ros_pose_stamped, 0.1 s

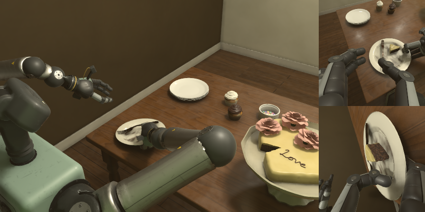R 551 47 56, 40 77 -49, -22 -44 -87, 10, tips 0 22 103, 23 48 147, 0 49 147, -23 48 147. L 517 203 185, 73 -32 -61, -46 -88 -9, 27, tips 0 23 145, 23 -23 147, 0 -21 147, -23 -103 128. Camera -185 -699 891, 62 55 -56, 64 -77 -4
right_pose: {position: {x: 0.5513, y: 0.0469, z: 0.0561}, orientation: {x: -0.840, y: 0.201, z: -0.121, w: 0.490}}
right_gripper: {position: 0.0096}
right_thumb: {thumb_x: 0.0000, thumb_y: 0.0221, thumb_z: 0.1033}
right_index: {index_x: 0.0230, index_y: 0.0483, index_z: 0.1473}
right_middle: {middle_x: 0.0000, middle_y: 0.0495, middle_z: 0.1472}
right_ring: {ring_x: -0.0230, ring_y: 0.0483, ring_z: 0.1466}
left_pose: {position: {x: 0.5167, y: 0.2031, z: 0.1854}, orientation: {x: 0.865, y: -0.236, z: 0.437, w: 0.065}}
left_gripper: {position: 0.0267}
left_thumb: {thumb_x: 0.0000, thumb_y: 0.0232, thumb_z: 0.1447}
left_index: {index_x: 0.0230, index_y: -0.0227, index_z: 0.1466}
left_middle: {middle_x: 0.0000, middle_y: -0.0212, middle_z: 0.1468}
left_ring: {ring_x: -0.0230, ring_y: -0.1034, ring_z: 0.1283}

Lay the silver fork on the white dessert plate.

right_pose: {position: {x: 0.5501, y: 0.0430, z: 0.0574}, orientation: {x: -0.855, y: 0.208, z: -0.112, w: 0.461}}
right_gripper: {position: 0.0086}
right_thumb: {thumb_x: 0.0000, thumb_y: 0.0227, thumb_z: 0.1037}
right_index: {index_x: 0.0230, index_y: 0.0470, index_z: 0.1476}
right_middle: {middle_x: 0.0000, middle_y: 0.0491, middle_z: 0.1466}
right_ring: {ring_x: -0.0230, ring_y: 0.0463, ring_z: 0.1468}
left_pose: {position: {x: 0.5166, y: 0.2030, z: 0.1855}, orientation: {x: 0.865, y: -0.236, z: 0.437, w: 0.064}}
left_gripper: {position: 0.0270}
left_thumb: {thumb_x: 0.0000, thumb_y: 0.0233, thumb_z: 0.1446}
left_index: {index_x: 0.0230, index_y: -0.0225, index_z: 0.1466}
left_middle: {middle_x: 0.0000, middle_y: -0.0214, middle_z: 0.1471}
left_ring: {ring_x: -0.0230, ring_y: -0.1034, ring_z: 0.1284}
